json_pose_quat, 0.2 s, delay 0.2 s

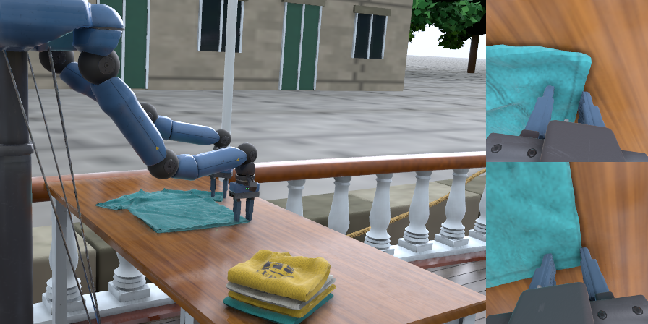R 609 -180 19, 0 0 -100, 100 -7 0, 36. L 685 119 19, 0 0 -100, 77 -64 0, 36. Base. Camera -477 -1854 612, 53 83 -20, 85 -53 6
{"right": {"position": [0.609, -0.180, 0.019], "rotation": [0.000, 0.731, 0.683, 0.000], "gripper": 0.036}, "left": {"position": [0.685, 0.119, 0.019], "rotation": [0.002, 0.906, 0.423, 0.000], "gripper": 0.036}, "base": [0.000, 0.000, 0.000]}

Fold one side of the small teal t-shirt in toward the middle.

{"right": {"position": [0.608, -0.179, 0.016]}, "left": {"position": [0.685, 0.119, 0.013]}}
